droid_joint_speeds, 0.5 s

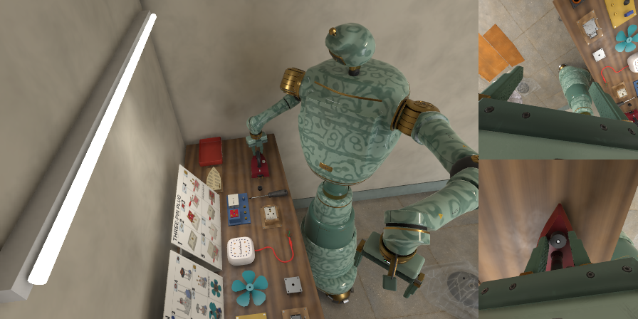R joints -53 15 36 112 64 -86 -61, 33 -477 907, -1 -1 -100, -87 50 1, 34. L joints 105 43 -95 62 139 -122 62, 548 364 1314, 0 0 -100, 0 -100 0, 110. Torso joints 537. Base. Camera 969 378 2037, -50 -54 -68, -66 74 -11

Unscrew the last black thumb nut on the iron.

[0.31, -0.37, 0.31, 0.01, -0.07, -0.38, 1.76, 0.69, 0.00, 0.00, 0.00, 0.00, 0.00, 0.00, 0.00, 0.00, 0.000, 0.000, 0.000, 0.000]
